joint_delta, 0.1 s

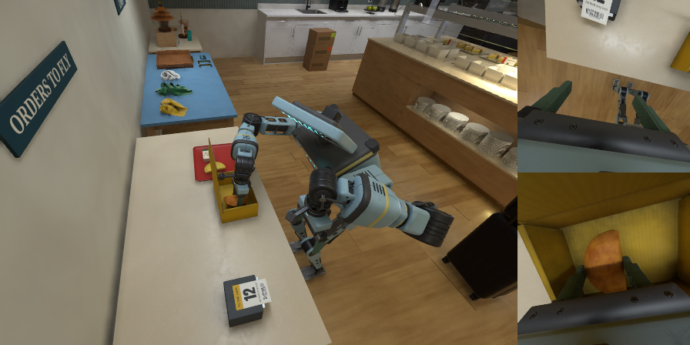R joints 134 6 -94 81 -87 87 -105, 551 28 51, 15 0 -99, 0 -100 0, 66. L joints 20 124 38 100 127 -104 30, 414 393 263, 0 0 -100, 0 -100 0, 110. Torso joints 319. Base. Camera 712 734 893, -25 -69 -68, -95 30 5

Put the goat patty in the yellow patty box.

R484502490507485485507499 B500500500
